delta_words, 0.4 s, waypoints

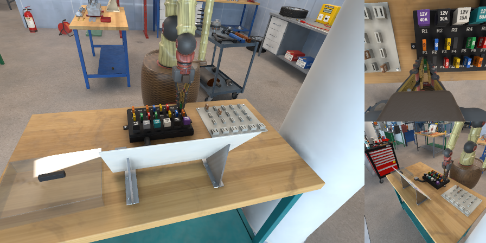R 38 526 821, 0 100 -1, -96 0 -26, 8. Camera 606, 5 61 79, 100 -9 0

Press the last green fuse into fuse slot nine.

R down 16 away 1 tipaway 0 close 8
